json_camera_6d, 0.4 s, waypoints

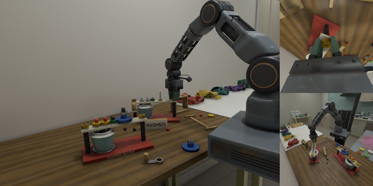R 196 24 1023, 6 98 19, 49 14 -86, 27. Base. Camera 365, -6 -98 -19
{"arm": {"position": [0.196, 0.024, 1.023], "rotation": [0.872, -0.144, 0.468, 0.486, 0.139, -0.863], "gripper": 0.027}, "base": [0.000, 0.000, 0.000]}

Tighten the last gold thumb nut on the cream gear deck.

{"arm": {"position": [0.195, 0.025, 1.023], "rotation": [0.931, 0.015, -0.364, -0.359, 0.202, -0.911], "gripper": 0.018}, "base": [0.000, 0.000, 0.000]}
